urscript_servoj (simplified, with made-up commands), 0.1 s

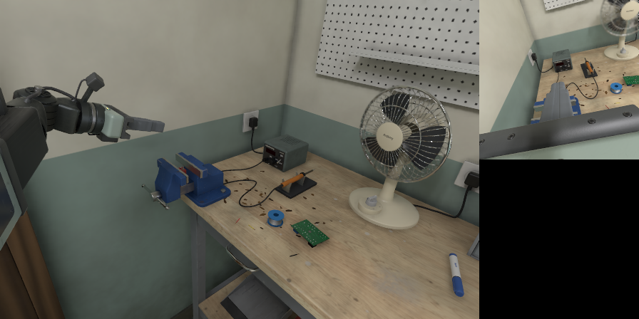R joints -65 121 -68 -64 80, 559 595 282, 94 5 -33, 5 -100 0, 0. Torso joints 748. Camera 255 -33 550, 61 65 -46, 75 -66 6
servoj([-1.1391, 0.121, -1.1904, -1.1175, 1.4014])
rq_move(255)
set_torso([0.748])

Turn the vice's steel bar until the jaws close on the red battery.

servoj([-1.1398, 0.121, -1.1929, -1.1180, 1.4027])
rq_move(254)
set_torso([0.719])
